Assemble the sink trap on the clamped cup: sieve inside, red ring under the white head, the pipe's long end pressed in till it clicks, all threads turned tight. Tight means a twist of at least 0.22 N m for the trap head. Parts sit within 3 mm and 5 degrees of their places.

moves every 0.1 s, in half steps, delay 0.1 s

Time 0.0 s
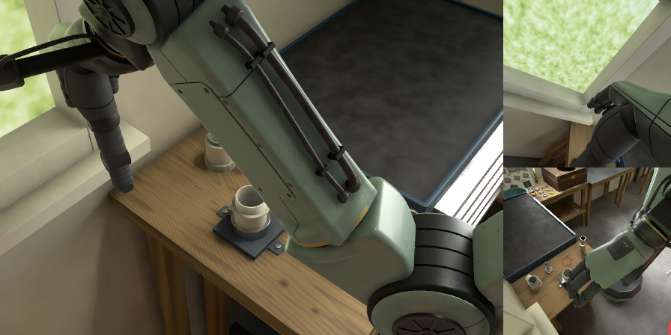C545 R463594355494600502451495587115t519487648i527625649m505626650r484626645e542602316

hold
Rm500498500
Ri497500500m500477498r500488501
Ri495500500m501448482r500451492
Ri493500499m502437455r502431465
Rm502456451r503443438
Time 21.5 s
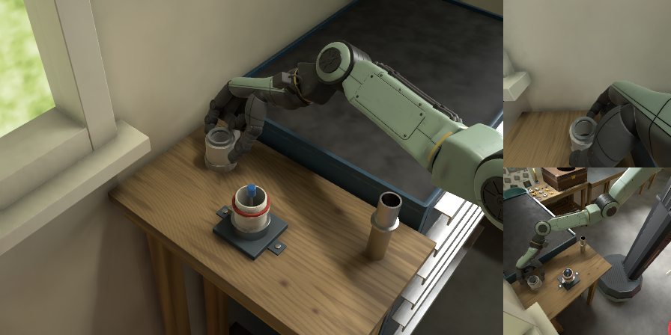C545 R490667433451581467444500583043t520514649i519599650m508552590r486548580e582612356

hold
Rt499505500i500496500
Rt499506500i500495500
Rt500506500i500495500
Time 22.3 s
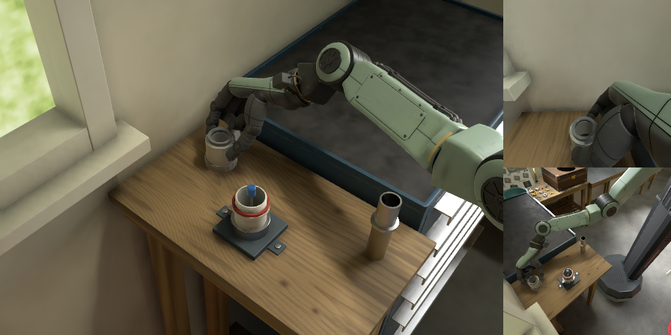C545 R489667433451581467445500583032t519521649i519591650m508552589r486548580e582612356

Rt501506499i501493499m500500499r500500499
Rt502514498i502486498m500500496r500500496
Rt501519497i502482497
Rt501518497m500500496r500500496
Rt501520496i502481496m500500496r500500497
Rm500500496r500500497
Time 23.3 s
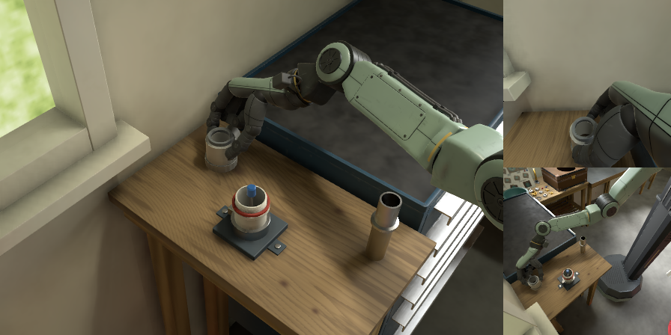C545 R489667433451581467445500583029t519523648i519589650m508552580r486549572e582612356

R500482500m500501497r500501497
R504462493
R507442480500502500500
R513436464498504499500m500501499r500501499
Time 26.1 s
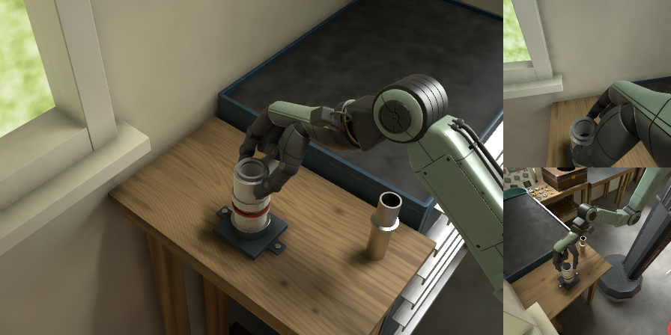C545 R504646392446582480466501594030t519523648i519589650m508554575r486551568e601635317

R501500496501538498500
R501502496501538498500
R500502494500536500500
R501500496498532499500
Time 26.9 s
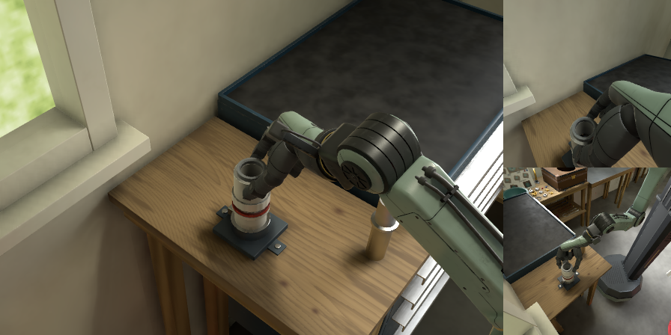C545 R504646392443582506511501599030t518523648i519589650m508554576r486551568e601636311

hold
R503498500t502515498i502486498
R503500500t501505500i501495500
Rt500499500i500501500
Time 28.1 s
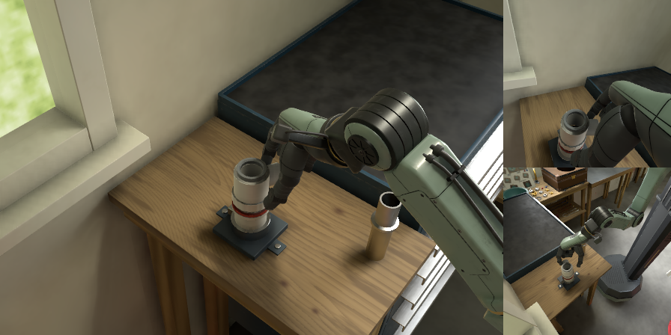C545 R511647390462593498493499600044t518513649i519600650m508552582r486550573e599635313

R531500450500482476500t501489500i501512500m500500506r500499505
R517500435500482476500t500489500i500514499r500500503
R498500424500482476500t500492500i500511499m500500502
R469500430500482476500i500506500r500500501
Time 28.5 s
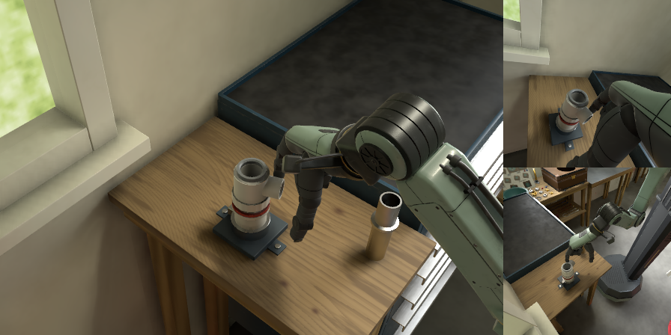C545 R517647377480598495479501598067t519499649i519619649m508552589r487548579e600635311

R444500445500482476500
R430500473497482476500i502499501
R424500502497482479500i502499500
R433500531498488487500i502500500
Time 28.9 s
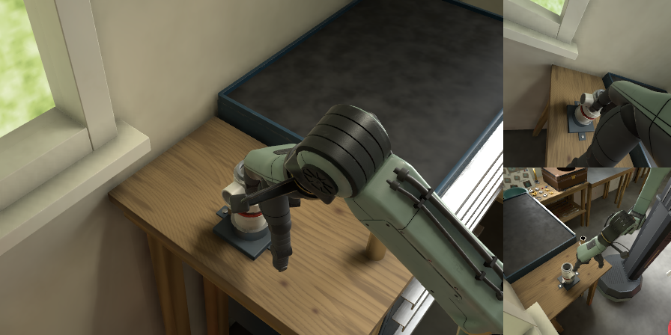C545 R506647368499600494467506594071t519497649i519620650m508552589r487548580e590633312

R451498553i501499499
R479498569i501499499
R505498576
R534500567502500501500
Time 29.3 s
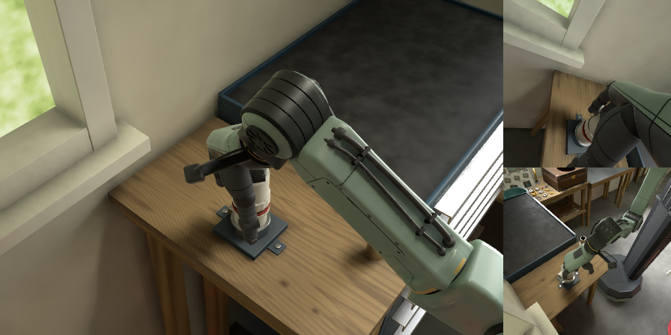C545 R498647380503600492464508593068t519497649i521616650m508552589r487548580e578627320

R556502552i499501500
R572502524
R576500495i498500500
R567500466
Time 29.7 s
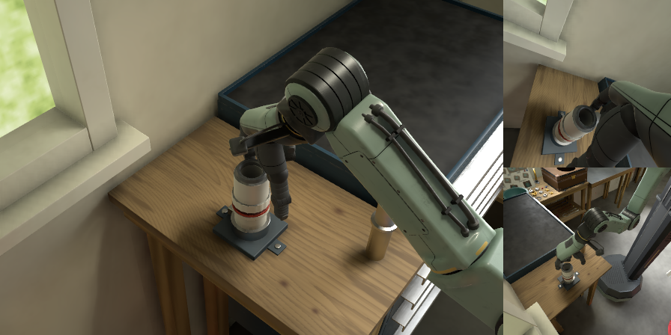C545 R510647389503600493464508593069t519497649i521617649m508552589r487548580e584629323

R550500446
R521502431
R494502425i499498501
R466502433i500497501
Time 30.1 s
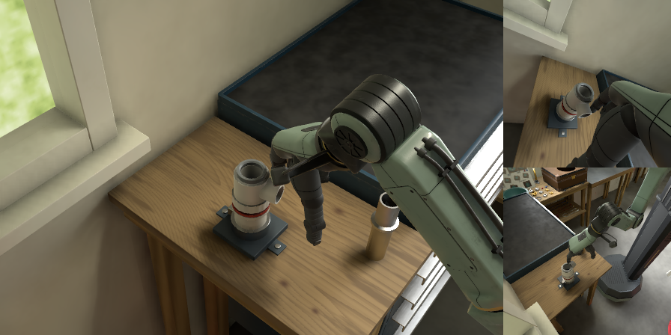C545 R519647376502600494464507593070t519497649i519618649m508552589r487548580e593633315

R444502448
R429502478
R424502505
R433502534i501500500
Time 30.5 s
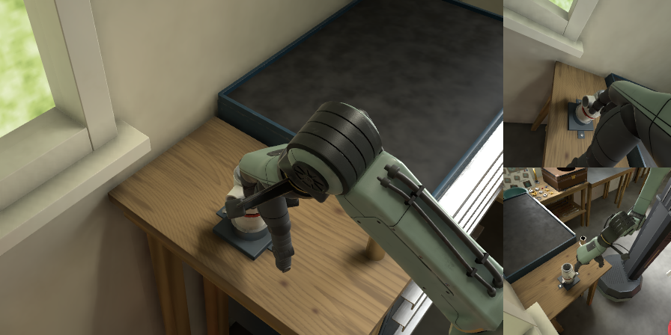C545 R506647368503600494464507593068t519497649i518614650m508552589r487548580e588632313

R450500557
R478498571i501501500
R505500576i501503500
R537500567
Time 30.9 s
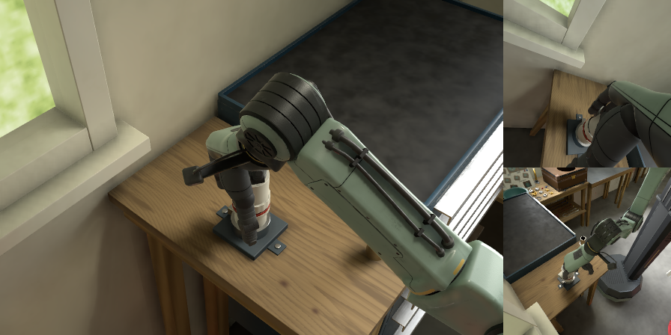C545 R497648380504600493464508593067t519497649i520614650m508552589r487548580e578627320

R558500552
R572500524i500502499
R576500495
R567502466i499501499
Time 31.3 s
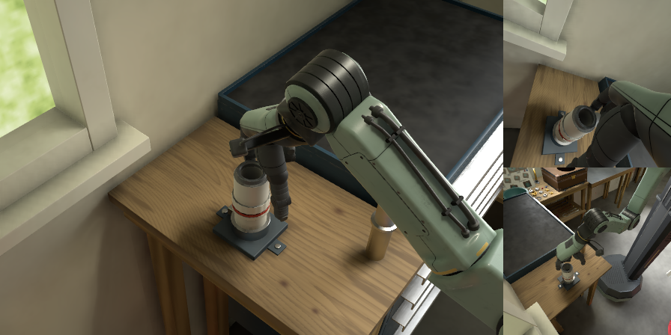C545 R510648389503600493464507593069t519497649i521617650m508552589r487548580e584629323

R549502444i499499500
R522502429
R497502425i499497501
R466502436
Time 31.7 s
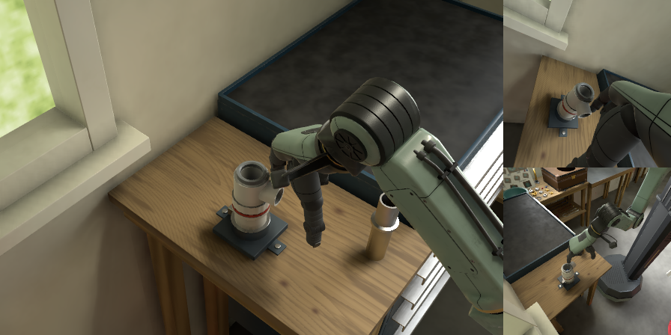C545 R519648378502600494464507593070t519497649i520619649m508552589r487548580e594634314

R443502450i500497501
R429502478i501497501
R424500505
R433500534
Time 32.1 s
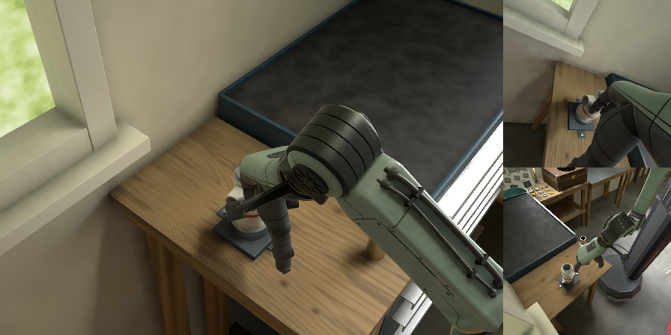C545 R506648368503600494464507593068t519497649i519614650m508552589r487548580e588632312

R451500556
R478500571i500502499
R503500575
R530500566i500504499
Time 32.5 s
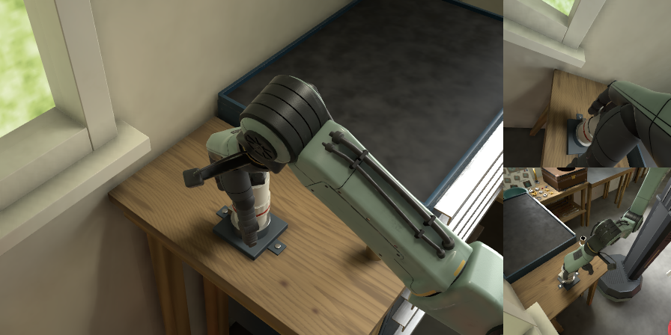C545 R497648378504600493464508593067t519497649i520613651m508552589r487548580e578627319

R547500549
R553500528
R552500511i500502500
R545500500
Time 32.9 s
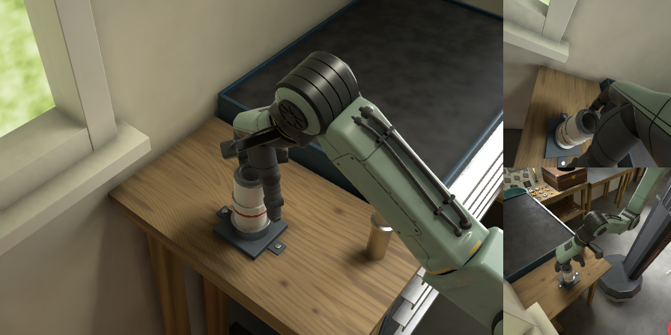C545 R506649389503600493464508593069t519497649i520616650m508552589r487548580e582628323

R535500494
R524502494i499498500
R515502495
Ri497495501
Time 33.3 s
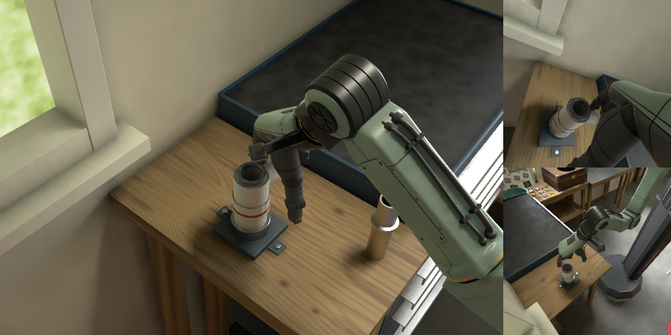C545 R513648388502600494463507593071t519497649i521621649m508552589r487548580e588630321

Ri497493501
Ri497492501
Ri497491501
R503498500t500502500i497494501
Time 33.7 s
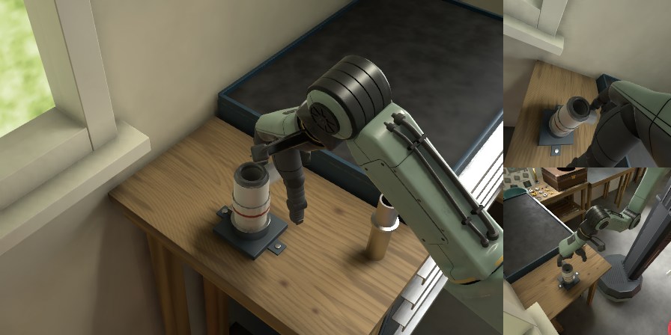C545 R513648388502600494463507593071t519497649i521620649m508552589r487548580e588631320

R499488507t500505500i498496501
R495474514t500508500i499497501
R499456513499500502500t500510500
R513448506496498507500t500511500
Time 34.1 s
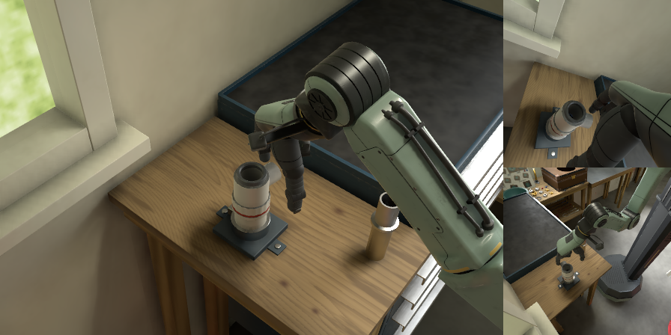C545 R513644390503600493464507593062t519503649i519617650m508552589r487548580e586630322

R550466501493494517500t500511500
R586490499489488525500t500510500
R599502497488486529500t500509500
R596504497488486529500t500509500
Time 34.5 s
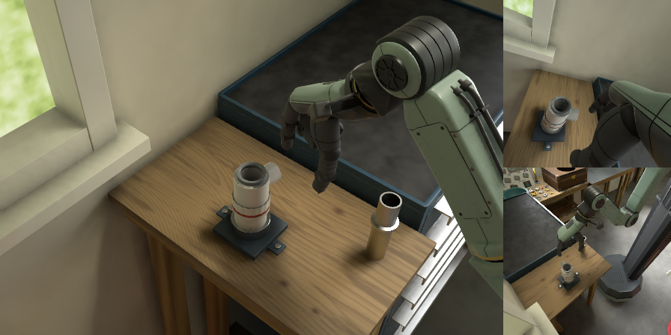C545 R525639390489599487456507590049t520517649i519617650m508552589r487548580e594632323

R588504497487488526500t500501500i500494501r500500499
R582506498487488523500t500496500i500499500r500501500
R581506496489488525500t500498500i500497500r500500501
R582504498489488525500t500501500i500496500r500500501
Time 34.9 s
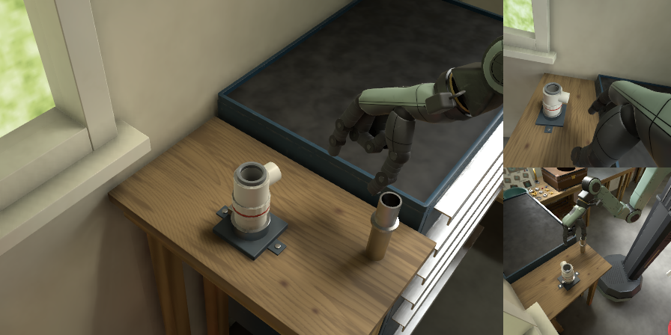C545 R544639389471593477447504584045t520519649i519614650m508552589r487549579e609636316

R579504498489488525500i500492500
R566506497490490520500t500502500i500490500
R549504498492494515500t500502500i500490500
R527504500495496506500i500490500
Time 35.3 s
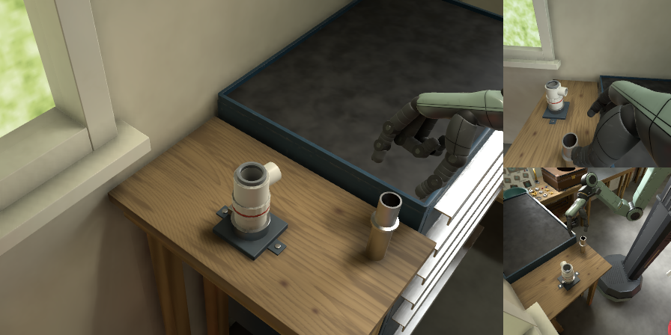C545 R560640388457584468440500580038t520521649i519604650m508552589r487548580e616637311

Rt500502500i500490500
Rt500502500i500490500
Rt500503500i500495500
R500498500500500500500t500502500i500495500
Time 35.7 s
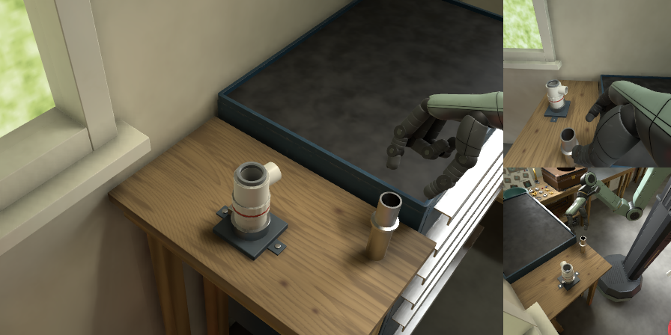C545 R562640388456583466439500579030t519523649i519591650m508552589r487548580e617637311

R497500497t500509498i501489498m500500498r500500498
R485510490t500500499i500497500m500500501r500500499
R473522479t500498500m500500501
R467540474r500500501
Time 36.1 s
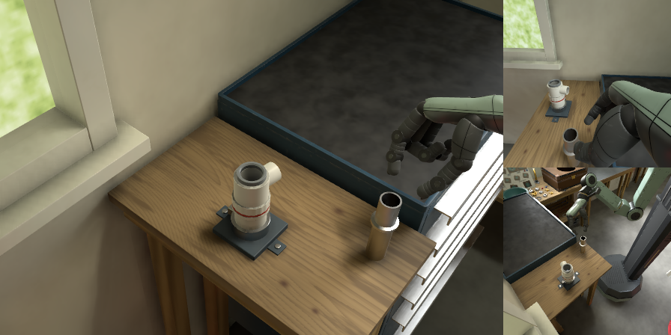C545 R559641386456583466439500579023t519527648i520586650m508552589r487549579e617637310

R470552476500500500500i500501500
R482550487
R495538496
R500522500
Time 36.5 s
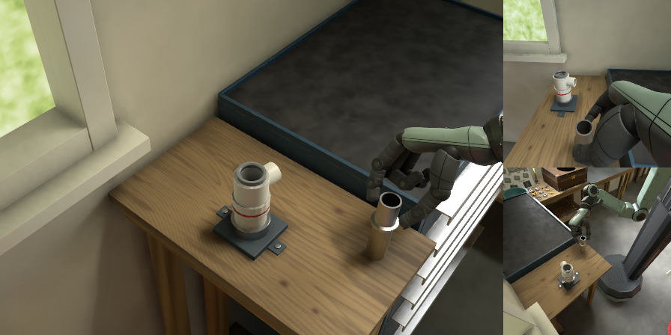C545 R554652382456583465438500579026t519524648i520588650m508552590r487549580e617638303

hold
hold
hold
Rt500504500i500496500
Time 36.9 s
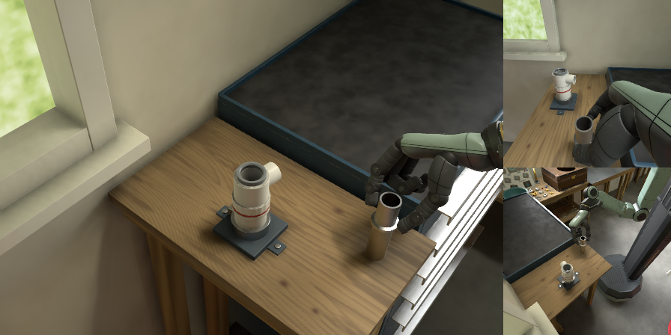C545 R554653382456583466439500579027t519524648i520588650m508552590r487549580e618638301

Rt500505500i500494500
Ri500494500
Rt500504500i500494500
Rt500503500i501494500
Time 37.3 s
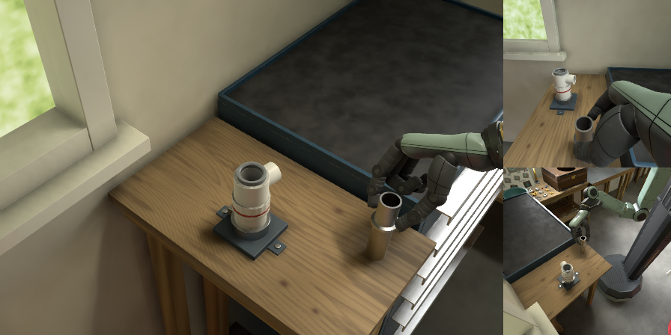C545 R554653382456583466439500579019t519529648i520582650m508552590r487549580e618638301

Rt500503500i501494500
Rt500500501i500498499
Rt500505499i500494498m500500499r500500499
Rt501511497i501489497m500500496r500500496
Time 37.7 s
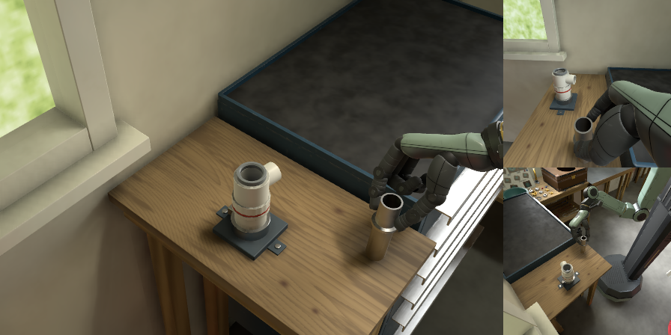C545 R554653382456583466439500579016t519530649i521578650m508552590r487549580e618638301

Rt501516496i502485496
Rm500500496r500500496
Ri502485496m500500496r500500497
Rt502515496m500500496r500500497
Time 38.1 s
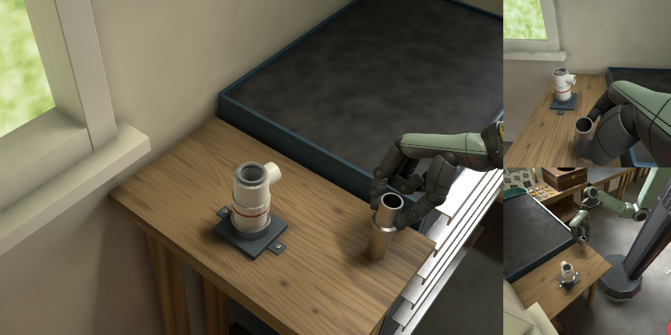C545 R554653382456583466439500579014t519532648i521576650m508552585r487549575e618638301

Rm500500496r500501497
hold
Rm500500496r500501497
R500492500
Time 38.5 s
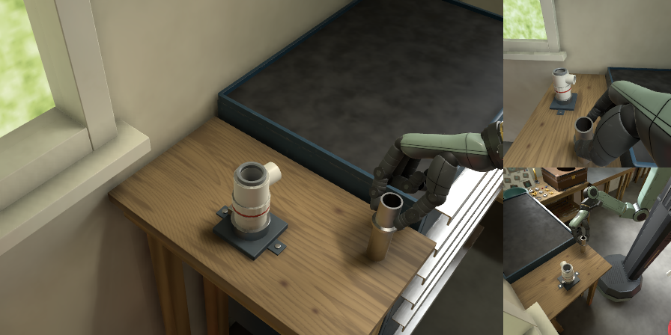C545 R554653382456583466439500579014t519532648i521577650m508553580r487550572e618638301

R500480500m500500497r500501497
R494458500500502500500m500501498
R486434504500506500500
R469422505500512500500m500501499r500501499
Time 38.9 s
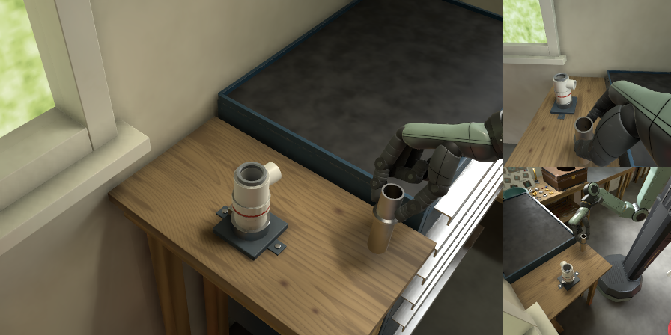C545 R553647382456583466440500580014t519532648i521577650m508553577r486551568e617638303

R448424508500522500500
R430430513500530500500
R419438514500534500500
R414444512499534502500
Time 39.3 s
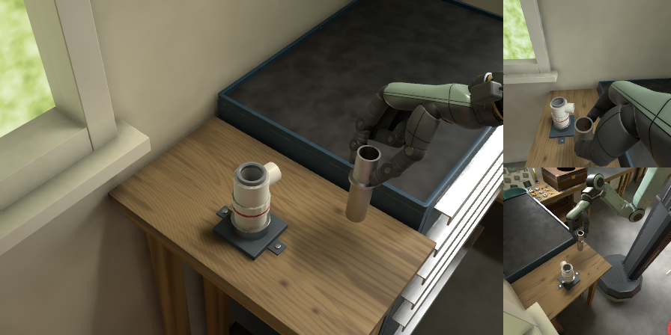C545 R541630385451583475456500590014t519532648i521577650m508554576r486552568e614637310

R414448512500536503500
R414448512502536501500
R414446512502536501500
R413452514500536500500
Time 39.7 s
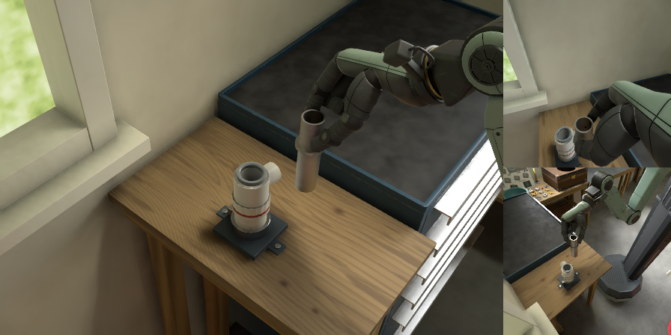C545 R521619389445583489482501598014t519532648i521577650m508554576r486552568e603635318

R413460514500536500500
R431484509500530500500
R462518504503516500500
R487530502503506500500
